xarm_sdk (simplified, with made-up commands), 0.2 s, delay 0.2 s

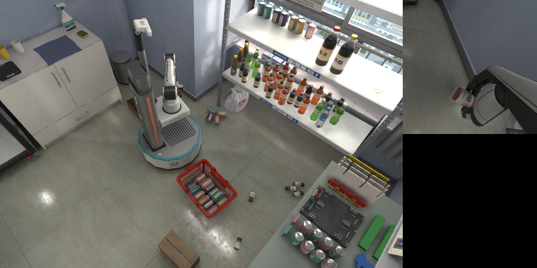R 349 477 189, 2 -15 -99, 63 77 -11, 36, tips 21 38 176, 34 95 178, 8 95 177, -15 61 79, -31 59 72. Base. Camera -553 -1453 2333, 32 50 -81, 85 -53 1
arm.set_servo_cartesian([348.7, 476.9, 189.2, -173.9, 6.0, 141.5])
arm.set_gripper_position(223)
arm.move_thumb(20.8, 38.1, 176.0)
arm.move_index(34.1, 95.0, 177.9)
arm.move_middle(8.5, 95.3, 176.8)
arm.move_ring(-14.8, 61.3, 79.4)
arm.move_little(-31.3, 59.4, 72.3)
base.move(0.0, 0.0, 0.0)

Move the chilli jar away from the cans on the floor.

arm.set_servo_cartesian([341.4, 487.2, 190.4, -173.8, 6.0, 142.0])
arm.set_gripper_position(130)
arm.move_thumb(23.8, 67.1, 167.0)
arm.move_index(32.1, 79.5, 173.7)
arm.move_middle(8.4, 80.7, 171.9)
arm.move_ring(-14.7, 61.3, 79.3)
arm.move_little(-30.3, 58.9, 72.7)
base.move(0.0, 0.1, 0.0)
